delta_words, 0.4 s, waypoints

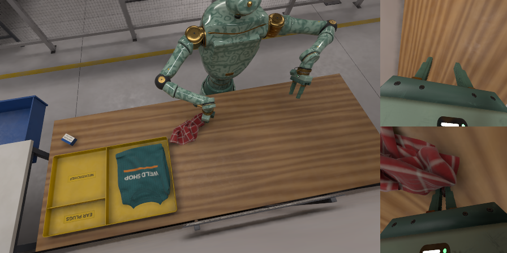R 83 1124 570, 1 100 -1, 30 0 95, 10. L 592 936 638, -11 82 -56, -21 54 82, 53. Base. Camera 1137, -2 91 42, 100 3 0

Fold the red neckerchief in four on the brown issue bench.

R right 2 down 2 away 6 tipaway 0 close 10 L right 0 tipaway 0 B500500500
